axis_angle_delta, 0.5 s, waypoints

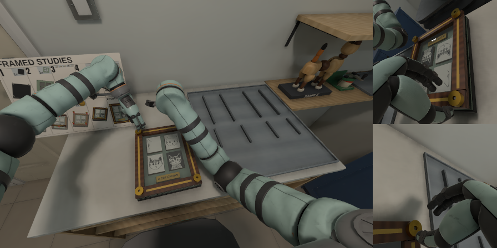R 526 -88 90, 0 0 -100, 80 -61 0, 35, tips 12 15 104, 20 62 105, 5 63 106. L 523 92 91, 0 0 -100, 79 61 0, 34, tips 13 -16 104, 20 -63 105, 5 -63 106. Base. Head -12 42. Camera 142 -16 512, 63 -15 -76, -20 -98 3

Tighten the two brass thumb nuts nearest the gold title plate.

right position: 0.0 0.0 7.0; rotation: -0.67 -0.74 0.07 0.2; gripper: 3.4; thumb: 0.0 0.0 0.0; index: -0.1 0.0 0.0; middle: 0.0 0.0 0.0
left position: 0.0 0.0 6.9; rotation: -0.34 -0.94 0.02 0.4; gripper: 3.5; thumb: 0.0 0.0 0.0; index: -0.1 0.0 0.0; middle: 0.0 0.0 0.0
base: 0.0 0.0 0.0
